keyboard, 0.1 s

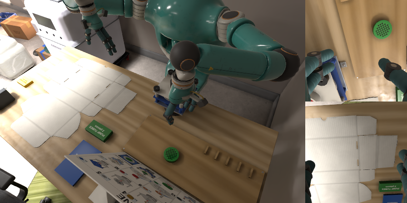R -262 449 709, 0 100 0, 83 0 -56, 126, tips 0 -75 146, 12 74 147, -12 74 147. L 59 505 366, 0 100 1, -75 1 -66, 69, tips 0 44 145, 12 -42 147, -12 -42 147. Base. Camera 1406, -5 77 64, 100 7 0

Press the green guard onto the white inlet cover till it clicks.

L> a5 f18 s14 q3
